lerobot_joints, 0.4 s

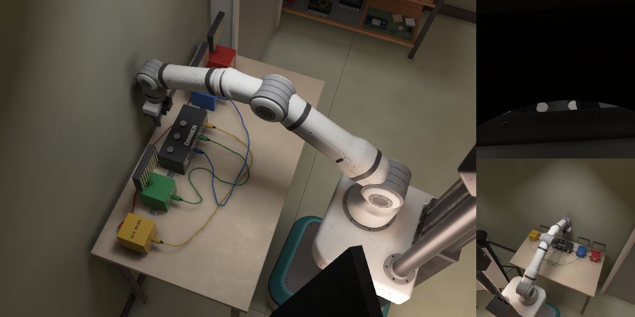R joints -1 57 54 0 68 -5, 777 18 137, 1 0 -100, 12 -99 0, 38. Torso joints 523. Base. Camera 228 683 1416, 18 -44 -88, -90 -43 3
{"j1.pos": -1.5, "j2.pos": 57.1, "j3.pos": 54.1, "j4.pos": 0.0, "j5.pos": 68.4, "j6.pos": -5.2, "grip.pos": 34, "t1.pos": 522.9, "forward.pos": 0.0, "left.pos": 0.0, "turn_left.pos": 0.0}

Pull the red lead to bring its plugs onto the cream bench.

{"j1.pos": -1.3, "j2.pos": 59.1, "j3.pos": 57.4, "j4.pos": 0.3, "j5.pos": 59.7, "j6.pos": -9.2, "grip.pos": 69, "t1.pos": 522.9, "forward.pos": 0.0, "left.pos": 0.0, "turn_left.pos": 0.0}
